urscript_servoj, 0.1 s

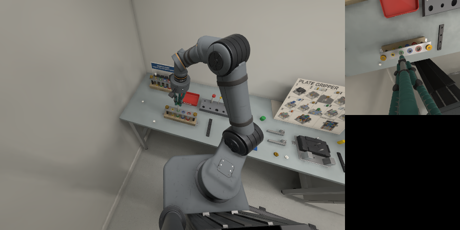R joints 38 -70 31 100 -15 57 6, 502 104 186, -1 1 -100, 18 -98 -1, 17. Torso joints 854. Camera 9 165 824, 54 -2 -84, -5 -100 0
servoj([0.6674, -1.2246, 0.5476, 1.7417, -0.2549, 0.9988, 0.1072])
rq_move(222)
set_torso([0.854])

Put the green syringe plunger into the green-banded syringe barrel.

servoj([0.6828, -1.2422, 0.6013, 1.7642, -0.2262, 0.9072, 0.1354])
rq_move(237)
